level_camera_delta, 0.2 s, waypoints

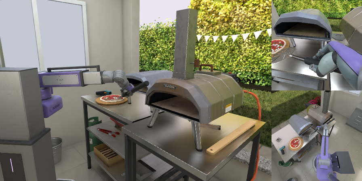R -72 313 1209, -31 80 51, 85 0 52, 18, tips 19 26 122, 22 60 122, 3 57 123, -12 45 115, -23 34 96. Camera 503, 0 23 97, 100 0 0

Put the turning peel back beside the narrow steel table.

R509528494509497505485t502541480i498478492m502488494r500498499l505497497
